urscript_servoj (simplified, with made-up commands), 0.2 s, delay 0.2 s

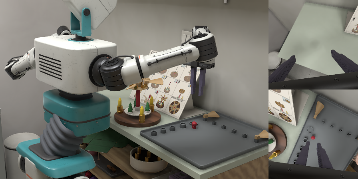R joints 112 37 -104 84 106 -90 34, 526 -215 175, 2 1 -100, 19 -98 0, 26. L joints -18 64 47 133 -114 103 -142, 371 474 159, 47 17 -87, 34 -94 0, 128. Torso joints 305. Base. Camera -684 -1168 618, 64 72 -28, 75 -66 2
right: servoj([1.9480, 0.6520, -1.8141, 1.4609, 1.8556, -1.5725, 0.5871])
right: rq_move(202)
left: servoj([-0.3223, 1.1141, 0.8234, 2.3201, -1.9910, 1.8023, -2.4781])
left: rq_move(0)
set_torso([0.305])
set_base([0.000, 0.000, 0.0000])

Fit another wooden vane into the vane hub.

right: servoj([1.9068, 0.7914, -1.8628, 1.3749, 1.7785, -1.5087, 0.4646])
left: servoj([-0.3225, 1.1149, 0.8225, 2.3201, -1.9919, 1.8021, -2.4775])
